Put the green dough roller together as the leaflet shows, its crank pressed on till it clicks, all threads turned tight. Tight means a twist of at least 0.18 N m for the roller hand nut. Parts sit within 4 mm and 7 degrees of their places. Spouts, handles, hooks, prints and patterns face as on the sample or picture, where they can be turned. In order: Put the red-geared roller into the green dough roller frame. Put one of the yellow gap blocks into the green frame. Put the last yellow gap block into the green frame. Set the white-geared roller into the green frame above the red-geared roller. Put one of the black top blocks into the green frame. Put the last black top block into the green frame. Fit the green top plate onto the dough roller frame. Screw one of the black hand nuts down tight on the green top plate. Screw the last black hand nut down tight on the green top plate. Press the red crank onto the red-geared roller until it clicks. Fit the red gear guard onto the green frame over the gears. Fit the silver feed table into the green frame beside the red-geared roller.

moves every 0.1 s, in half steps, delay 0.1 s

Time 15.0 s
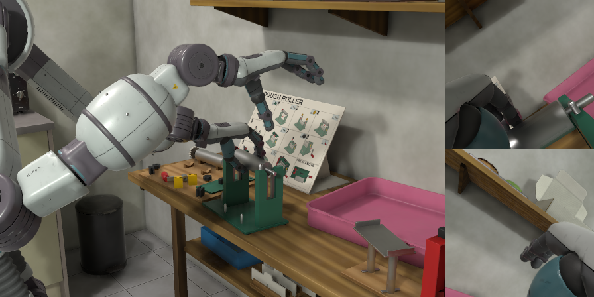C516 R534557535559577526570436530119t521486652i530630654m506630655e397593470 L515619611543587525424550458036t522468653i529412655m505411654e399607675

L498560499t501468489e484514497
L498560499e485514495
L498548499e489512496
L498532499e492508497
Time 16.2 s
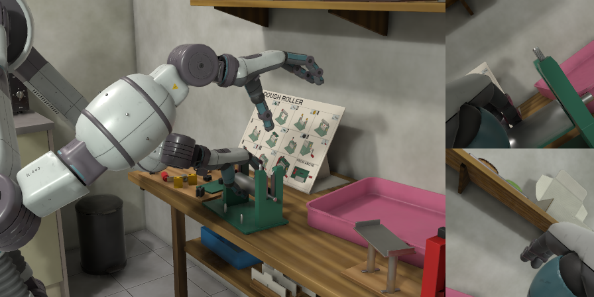C516 R534557535559577526570436530119t521486652i530630654m506630655e397593470 L515634611543587525424550458037t521467653i529410655m505409654e395610674

Lt500501500m500501500
Lt500501500i500501500m501500500
Lt500503500i500498500m501498500
Lt500510500i500494499m501493500
L500498500t500513500i500491499m500489500
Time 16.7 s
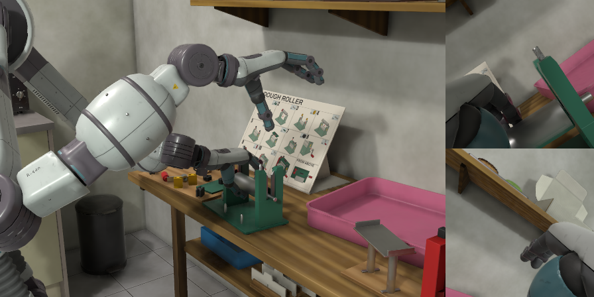C516 R534557535559577526570436530119t521486652i530630654m506630655e397593470 L515634611543587525424550458041t521469653i529408655m505408654e395611674

L500498500t500510500i500494499m500492500
Li500499500m500498500
Li500502500m500502500
Lm500503500
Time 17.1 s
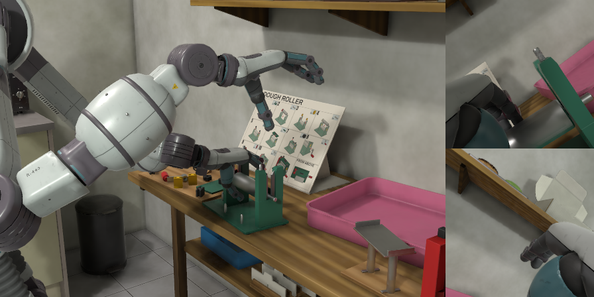C516 R534557535559576526570436530119t521486652i530630654m506630655e397593470 L515634610543587525424550458061t521481653i529400654m506398654e395611674

Lm500503500
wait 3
Rm500499500
Ri497500500m500482500
Ri494500500m500450485
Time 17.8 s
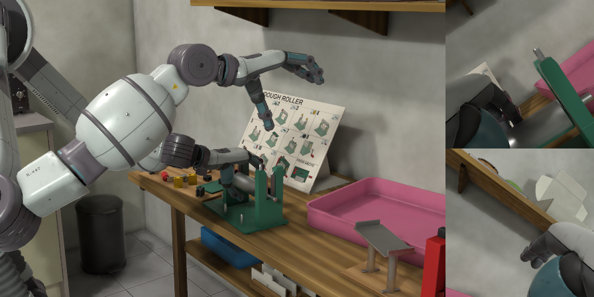C516 R534557535559577526570436530119t521486652i530630654m506630655e397593470 L515634610543587525424550458059t521481653i529402654m506402654e395611674

Ri493500499m502433457
Ri494500499m503445442
Rm503473455
Ri499500500m501493478
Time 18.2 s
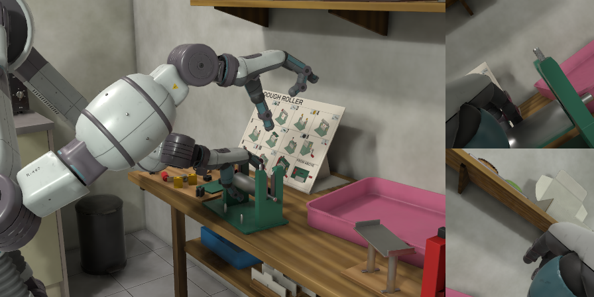C516 R534557535559577526570436530089t521486652i523629653m507562616e397593470 L515634610543587525424550458059t521481653i529402654m506402654e395611674

Rm500499493
hold
hold
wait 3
R490510522496496499500t500501501i500492502 L494476498t500502500i500499500m500498500
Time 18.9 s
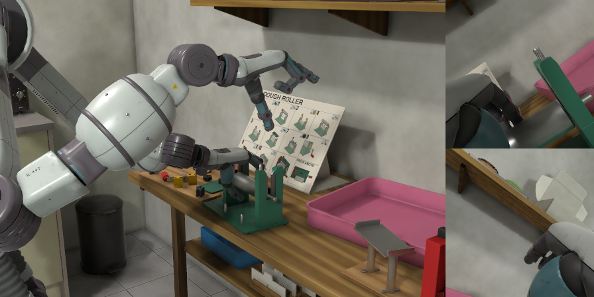C516 R534557535559577526570436530085t521486652i522629653m508555593e397593470 L515634610543587525424550458059t521481653i529402654m506402654e395611674

R478524545492492499500t500505501i500489502 L489450496t500506500i500495500m500495500
R465536568488486498500t500508501i500487501 L487422508497498501500t500507500i500494500m500493500e512486515
R458544585485482499500t500509501i500489500 L484408526494498504500e512482525
R455548592484482498500t500510501i500489500 L485400543490496505500e511482536
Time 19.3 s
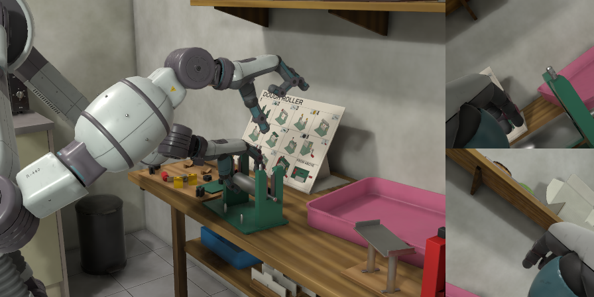C516 R530562543558577525568437537075t522491653i522618655m508555593e396594470 L513625610543587524424549458067t521486653i529398654m506398654e396610675

R454548594484482498500t500511500i500489500 L486406552488496504500e506486538
R454550594485480499500t500511500i500489500 L486414563488496504500e503486541
R455548592485480499500t500511500i500489500 L484418569488496504500e499486544
R455548592485480501500t500511500i500489500 L481434578488496504500e491490550
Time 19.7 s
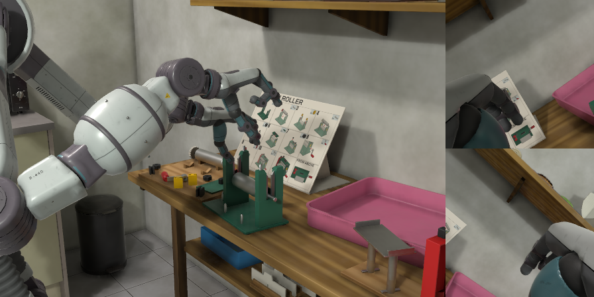C516 R521572563556579523561441553055t522504653i522604655m508555593e396595471 L510606621540590518424543452072t521488653i529396654m506395654e397606683

R454550594485480501500t500511500i500490500 L479450586488496504500e481496555
R454546594485480499500t500510500i500495500 L477462596488496504500e471498560
R452548594484480498500t500510500i500496500 L475472601488496504500e463500563
R453548592484482498500t500501500i500496500 L473480607486496504500e455502567
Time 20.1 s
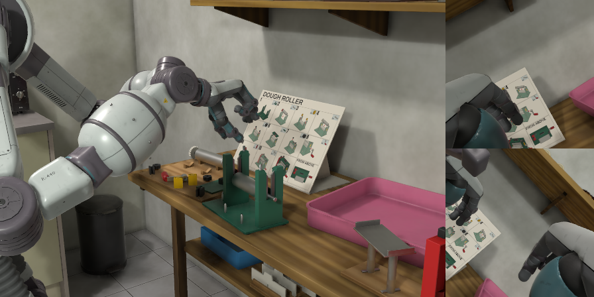C516 R510584585554582521551449569035t522518653i522593655m508555593e401598476 L505593640536593509424536446072t521488653i529396654m506395654e391605698

R455548592485482499500t501511499i502485498m500500497 L472480609486496504500e453500566
R455546592485480499500t499500500i500499500m500499500 L472480609489496502500e452496566
R454548594485480501500t500504500i500503500m500500501 L473482607489496502500e450494563
R455550592483480500500i499508501 L472484609488496504500e449494561
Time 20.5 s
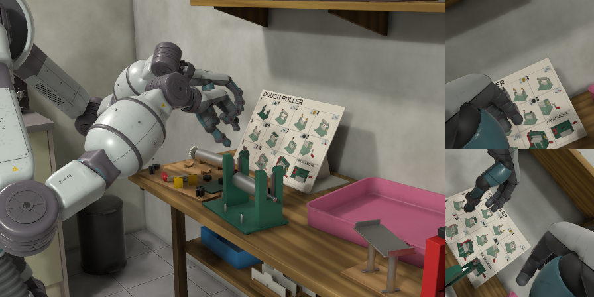C516 R500594604552583518541457581025t522524653i523585654m508554592e407603485 L499589663534594502425529441072t521488653i529396654m506395654e381605712

R454548594485480499500t500501500 L472482609486496504500e450492557
R455548592485482499500 L472482609486496504500e449490556
R453548592485482499500 L472484609488496504500e449488554
R452548594484480498500 L472484609489496502500e448486552
